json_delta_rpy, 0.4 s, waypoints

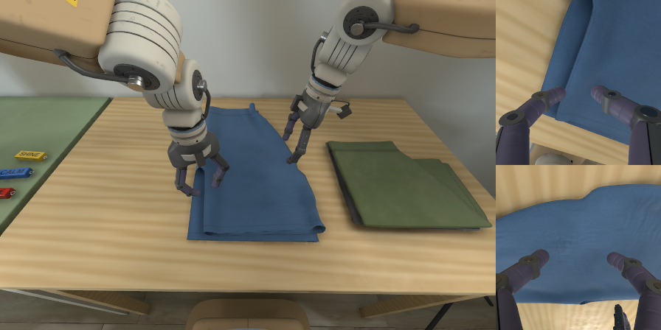R 480 -101 886, 0 25 -97, -100 0 0, 64, tips 0 -41 146, 0 40 147. L 375 94 864, -3 -3 -100, 49 -87 1, 27, tips 0 22 146, 0 -22 147. Base. Head 0 49. Camera 115 0 1238, 66 0 -75, 0 -100 0

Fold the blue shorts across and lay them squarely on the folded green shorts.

{"right": {"position": {"x": 0.0, "y": -0.1, "z": 0.0}, "thumb": {"thumb_x": 0.0, "thumb_y": 0.1, "thumb_z": -0.1}, "index": {"index_x": 0.0, "index_y": -0.1, "index_z": 0.0}}, "left": {"position": {"x": -23.3, "y": -0.6, "z": -20.7}, "rotation": {"roll": 2.5, "pitch": -1.2, "yaw": -13.5}, "thumb": {"thumb_x": 0.0, "thumb_y": 0.2, "thumb_z": 0.0}, "index": {"index_x": 0.0, "index_y": 0.1, "index_z": 0.0}}, "base": {"forward": 0.0, "left": 0.1, "turn_left": 0.0}}
